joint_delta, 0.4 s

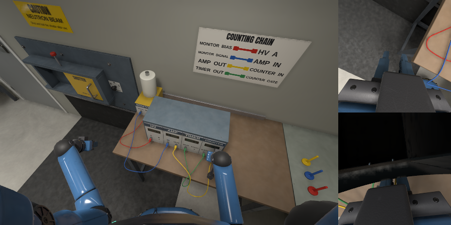R joints 1 -17 113 -7 -73 17, 416 -256 59, 40 -12 -91, -29 -96 0, 13. L joints 37 2 101 19 -79 -37, 478 426 105, 50 0 -86, -1 -100 0, 26. Torso joints 806. Base. Head 0 52. Camera 98 -15 876, 62 1 -79, 0 -100 -1

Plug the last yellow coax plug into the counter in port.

R503500499502501497513 L499500500499500501500 B500500500 E500500
